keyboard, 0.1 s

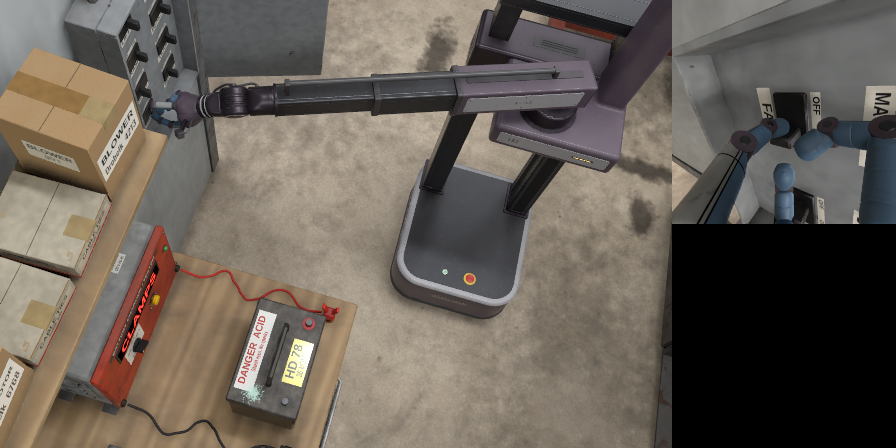R -339 1667 1045, -86 50 13, -27 -65 71, 11, tips 0 -3 148, 17 9 109, -16 9 108. Camera 2846, 7 91 41, 100 -8 0

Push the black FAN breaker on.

> w1 x1 thumb 0 1 0
